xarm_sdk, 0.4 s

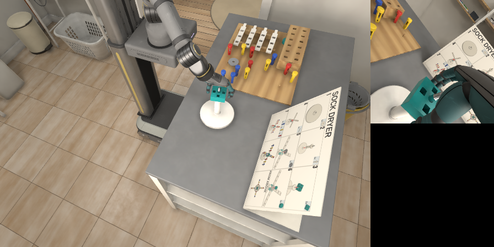R 451 -265 1009, -1 0 -100, 98 19 -1, 70, tips 12 -2 104, 18 81 105, 4 81 105. Base. Camera 595 -787 1717, -26 43 -87, 91 40 -7
arm.set_servo_cartesian([451.4, -264.8, 1008.5, -179.5, 0.1, 100.9])
arm.set_gripper_position(741)
arm.move_thumb(12.1, -2.1, 104.5)
arm.move_index(17.8, 80.8, 105.4)
arm.move_middle(3.6, 80.7, 105.2)
base.move(0.0, 0.0, 0.0)

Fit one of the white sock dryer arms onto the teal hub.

arm.set_servo_cartesian([454.8, -252.0, 1037.1, -179.5, 0.1, 100.7])
arm.set_gripper_position(524)
arm.move_thumb(12.7, 9.0, 104.5)
arm.move_index(17.8, 69.8, 105.4)
arm.move_middle(3.6, 68.9, 105.1)
base.move(0.0, -0.1, 0.0)
